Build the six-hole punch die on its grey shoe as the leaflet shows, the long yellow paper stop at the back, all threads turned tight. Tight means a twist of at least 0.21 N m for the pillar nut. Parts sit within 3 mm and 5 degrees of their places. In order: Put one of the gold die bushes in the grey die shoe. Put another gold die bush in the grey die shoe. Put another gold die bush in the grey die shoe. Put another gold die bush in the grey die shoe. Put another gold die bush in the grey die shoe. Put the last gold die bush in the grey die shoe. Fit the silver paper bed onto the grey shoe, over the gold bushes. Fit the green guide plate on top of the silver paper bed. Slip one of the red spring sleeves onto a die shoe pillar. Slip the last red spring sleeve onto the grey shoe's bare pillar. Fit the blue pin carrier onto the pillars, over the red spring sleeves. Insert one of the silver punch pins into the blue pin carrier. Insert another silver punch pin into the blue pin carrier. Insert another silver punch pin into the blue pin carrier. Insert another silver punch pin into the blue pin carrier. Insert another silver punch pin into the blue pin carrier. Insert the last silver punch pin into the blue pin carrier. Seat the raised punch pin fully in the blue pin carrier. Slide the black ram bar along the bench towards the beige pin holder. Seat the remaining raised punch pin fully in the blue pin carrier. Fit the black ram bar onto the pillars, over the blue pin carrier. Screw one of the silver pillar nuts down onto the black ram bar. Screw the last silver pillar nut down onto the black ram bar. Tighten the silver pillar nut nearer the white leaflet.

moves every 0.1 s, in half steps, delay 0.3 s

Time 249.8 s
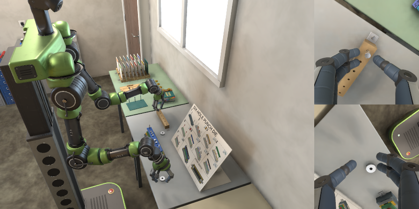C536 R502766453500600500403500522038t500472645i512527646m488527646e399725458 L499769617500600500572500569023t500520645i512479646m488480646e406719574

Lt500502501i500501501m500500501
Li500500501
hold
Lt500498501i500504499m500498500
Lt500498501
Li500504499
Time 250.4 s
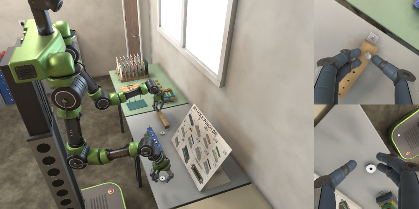C536 R502766453500600500403500522038t500472645i512527646m488527646e399725458 L499769617500600500572500569021t500520646i512481647m488481647e406719574

Lt500498500i500504498m500498499
Lt500497500i500504499m500498500
Lt500497500m500498500
Lt500497500i500503500m500497501
Lt500496499i500503499m500497500
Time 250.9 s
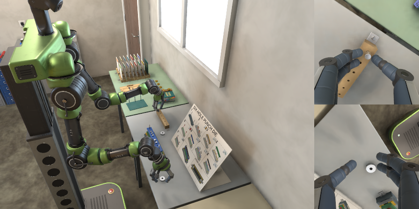C536 R502766453500600500403500522038t500472645i512527646m488527646e399725458 L499769617500600500572500569018t500518647i512485645m488480646e406719574

Lt500496499i500503499
Li500503499m500498500
Lt500496499m500497500
Li500503499
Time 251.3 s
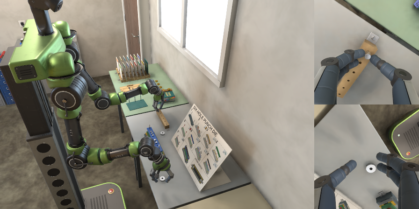C536 R502766453500600500403500522038t500472645i512527646m488527646e399725458 L499769617500600500572500569014t500514646i512489645m488477647e406719574

Lt500496499m500497500
Lt500496499m500497500
L500496500m500497500
L500478500t500496498m500497500
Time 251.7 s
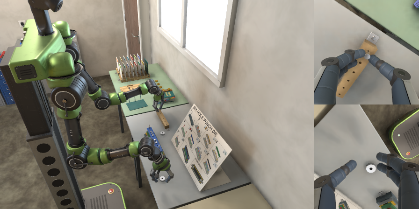C536 R502766453500600500403500522038t500472645i512527646m488527646e399725458 L499769617500600500572500569013t500512646i512489645m488474647e406719574

L499458498
L498442497
L497436492
L498438473
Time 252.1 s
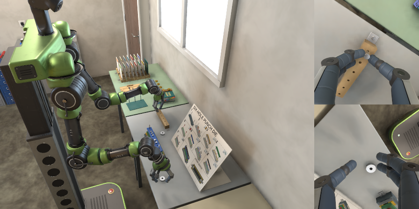C536 R502766453500600500403500522038t500472645i512527646m488527646e399725458 L499768617500600500572500569014t500511646i512489645m488471647e406719574

L497442450
L496450418
L496454392
L495462374
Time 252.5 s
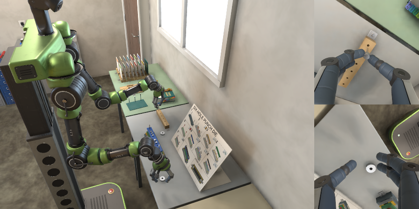C536 R502766453500600500403500522038t500472645i512527646m488527646e399725458 L499759616500600500572500569014t500511645i512488645m488470647e407719574

L496466364
L496472361
L496476361
L495480359
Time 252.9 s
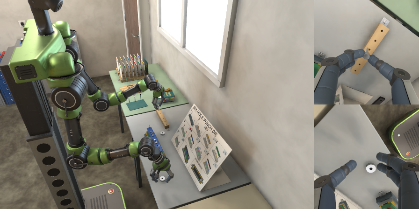C536 R502766453500600500403500522038t500472645i512527646m488527646e399725458 L499752601500600500572500569014t500511645i512488645m488470647e405720569

L495482359
L494484358
L496486357
L496490357
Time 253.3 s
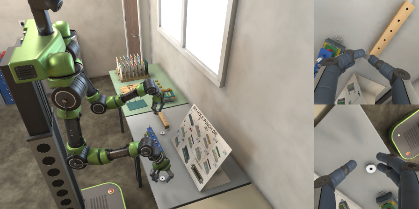C536 R502766453500600500403500522038t500472645i512527646m488527646e399725458 L498748578500600500572500569014t500511645i512488645m488470647e404720563

L497492358
L495494359
L495496359498498501500
L493502360
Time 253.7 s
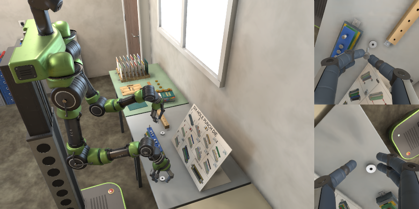C536 R502766453500600500403500522038t500472645i512527646m488527646e399725458 L498746555500600500572500570014t500511645i512488645m488470647e405720557

L495506367
L495512383
L496516406
L497524438
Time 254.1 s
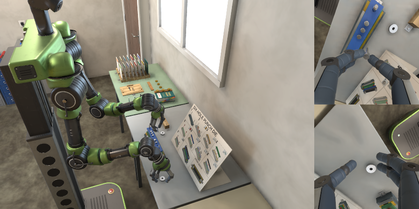C536 R502766453500600500403500522038t500472645i512527646m488527646e399725458 L497745532500600500571500570014t500511645i512488645m488470647e409718549

L497528464
L498522485
hold
hold
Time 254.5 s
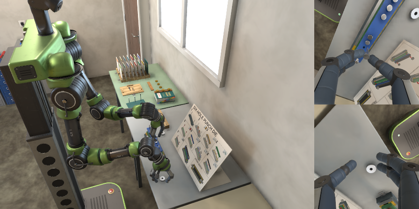C536 R502766453500600500403500522038t500472645i512527646m488527646e399725458 L497748516499600500571500570014t500511645i512488645m488470647e411715543

hold
hold
hold
hold
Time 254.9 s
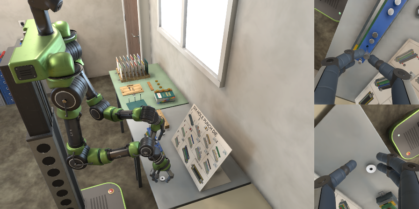C536 R502766453500600500403500522038t500472645i512527646m488527646e399725458 L497751514499600500571501570014t500511645i512488645m488470647e411715542

L498498504
L496498505
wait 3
L498504501500500504500
L498506501501500509500
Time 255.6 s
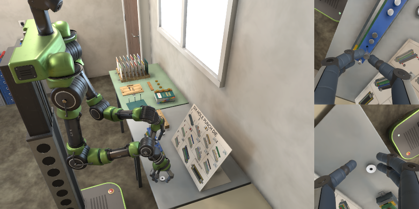C536 R502766453500600500403500522038t500472645i512527646m488527646e399725458 L497751514499600500571501570014t500511645i512488645m488470647e411715542

L498508501501500509500
L498506501
L498506501
L498504501
L498506501
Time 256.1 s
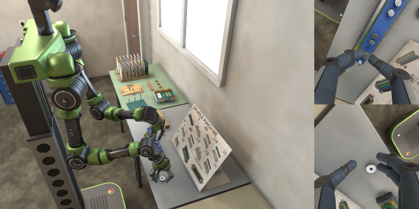C536 R502766453500600500403500522038t500472645i512527646m488527646e399725458 L497752514496600500571503570014t500511645i512488645m488470647e413715542

L498506501
hold
hold
hold
